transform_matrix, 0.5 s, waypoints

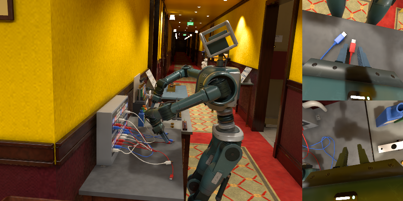R 459 -266 160, 34 0 -94, 0 -100 0, 29. L 325 -15 23, -57 3 -82, 5 100 0, 29. Base. Camera 287 1739 645, 8 -98 -20, -99 -9 4
right matrix: 0.940 0.004 0.342 0.459 0.005 -1.000 -0.002 -0.266 0.342 0.004 -0.940 0.160; gripper: 0.029
left matrix: -0.821 0.053 -0.568 0.325 0.044 0.999 0.029 -0.015 0.569 -0.001 -0.822 0.023; gripper: 0.029
base: 0.000 0.000 0.000

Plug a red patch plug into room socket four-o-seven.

left matrix: -0.821 0.045 -0.568 0.323 0.038 0.999 0.025 -0.015 0.569 -0.001 -0.822 0.016; gripper: 0.000
